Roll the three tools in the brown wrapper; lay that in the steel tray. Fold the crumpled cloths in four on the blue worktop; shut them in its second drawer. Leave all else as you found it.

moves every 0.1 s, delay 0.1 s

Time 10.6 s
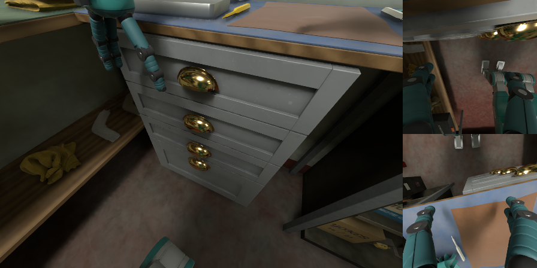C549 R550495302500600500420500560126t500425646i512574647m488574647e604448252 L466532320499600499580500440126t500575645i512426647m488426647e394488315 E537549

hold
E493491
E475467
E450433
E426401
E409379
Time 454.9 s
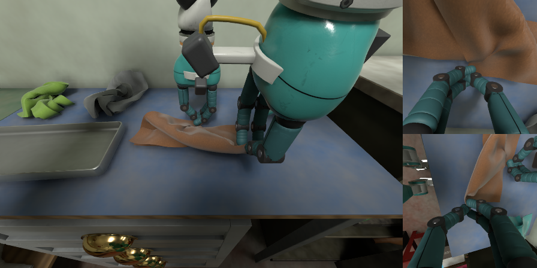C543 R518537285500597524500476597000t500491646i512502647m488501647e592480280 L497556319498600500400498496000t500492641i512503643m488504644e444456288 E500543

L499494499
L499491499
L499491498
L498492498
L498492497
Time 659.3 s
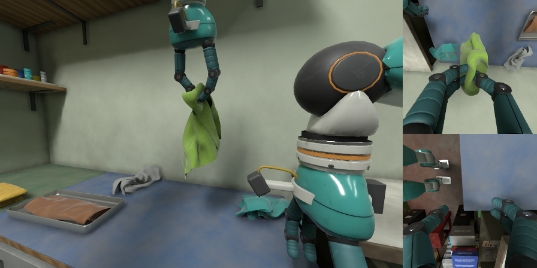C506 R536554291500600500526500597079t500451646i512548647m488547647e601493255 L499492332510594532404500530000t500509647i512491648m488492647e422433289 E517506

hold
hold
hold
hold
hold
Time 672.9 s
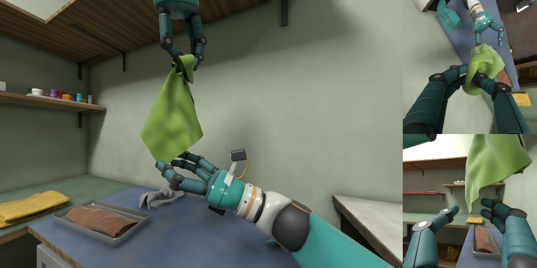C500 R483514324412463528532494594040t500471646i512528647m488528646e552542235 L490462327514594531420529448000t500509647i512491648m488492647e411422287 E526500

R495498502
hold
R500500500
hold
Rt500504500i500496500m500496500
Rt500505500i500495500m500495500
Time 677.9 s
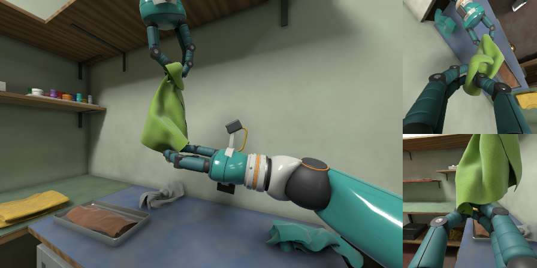C500 R485509323407489535536498593000t500495646i512505648m488503646e570534237 L484466329521595524413529461000t500509647i512491648m488492647e404428288 E526500

R511493496492502486500 L488509505498509499500
R511492496492502486500 L489509505498509499500
R511491496492502485500 L490510504498509499500
R511490497492502485500 L492511503498508499500
R511489497493501485500 L493513502499508499500
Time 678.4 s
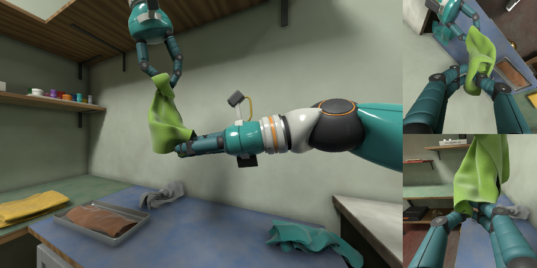C500 R490506321410520539539500592000t500496646i512505648m488502646e588512241 L478471332527595517408530475000t500509647i512491648m488492647e398433289 E526500

R510489497493501485500 L494514502499508498500t500476487
R511488497493501484500 L494515502499508498500
R511487497493501484500 L495515502499507498500
R511487498493500484500e499457507 L496516501500507498500
R510487498493500485500 L497516501500508498500e494505499
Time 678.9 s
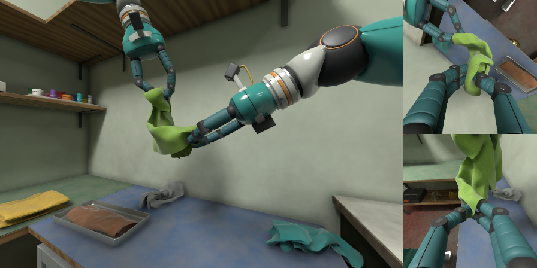C500 R497500319422552536542500591000t500496646i512505648m488502646e593484246 L475479332532594510406533489000t500509647i512491648m488492648e392439289 E526500

R510487497493501485500 L496516501499508499500
R510486497493501485500 L496515501499507498500
R510489497493501484500 L496517501499507498500
R509487498493500484500 L497515501500508498500
R508487498494501484500 L498514500500508498500
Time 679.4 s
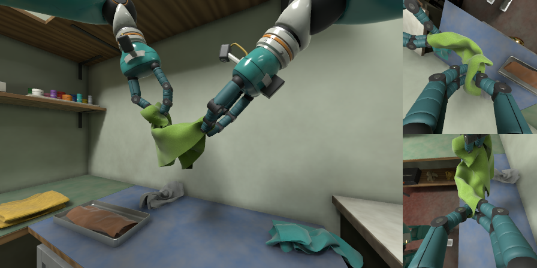C500 R503494317441575528543500590000t500496646i512505648m488502646e587466249 L473488333537593504407536502000t500509647i512491648m488492647e389443289 E526500

R507488498495501484500 L499515500500508497500
R506488499496501484500 L500515499501508497500
R506489499497501483500 L500515499502508496500
R505489499497502483500 L501514498503508495500
R505489499497502483500 L501514498503508495500
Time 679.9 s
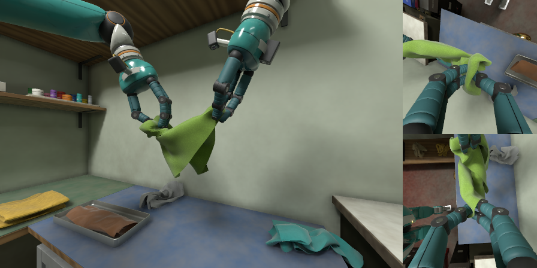C500 R507488316467592522544494590000t500496646i512505648m488502646e575452251 L473496332543590499411542517000t500509647i512491648m488492647e387446289 E526500

R505489499497501484500 L502514498502508496500
R506490499497501484500 L502514498502509496500
R506489499498502483500 L503514498503509496500
R505489499498502483500t500522487 L502514498502508496500
R503491499498501487500 L501511498502506496500
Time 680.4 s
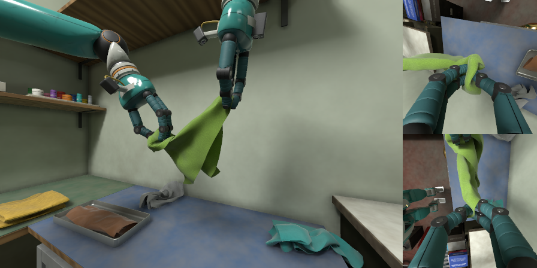C500 R511482315497598518544485589000t500497646i512505648m488502646e561442252 L474504331549587496418548533000t500509647i512491648m488492647e385450289 E526500

R502495499498501491500 L501507499501504497500
R502497500 L501504499
L501501500500501500500
R501500500
hold
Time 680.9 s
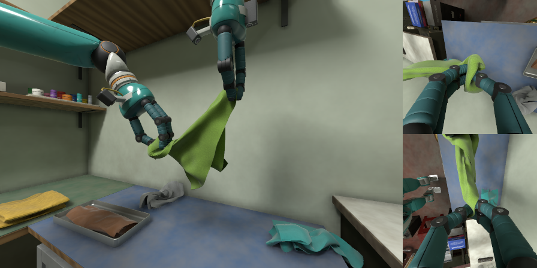C500 R512480315507599515543483589000t500497646i512505648m488502646e557440253 L475506330552585494422550537000t500509647i512491648m488492647e384451289 E526500

hold
hold
hold
hold
hold
